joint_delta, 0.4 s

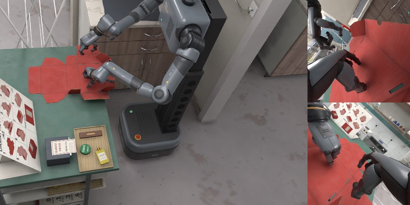R joints 6 30 -35 116 8 -64 31, 523 -114 106, 8 3 -100, 95 28 9, 30, tips 17 14 113, 27 78 114, 6 44 74, -13 40 66. L joints 29 37 -54 95 64 -43 -54, 535 33 21, 31 -6 -95, 3 100 -6, 39, tips 14 -8 124, 27 -84 126, 6 -44 74, -13 -40 66. Torso joints 800. Base. Camera 783 1263 1580, -31 -52 -79, -95 25 20

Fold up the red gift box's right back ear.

R592604529401795626263499t500500497i500498496m500500500r500500500 L501491493476501504492509t503506500i501494500m500500500r500500499 T499
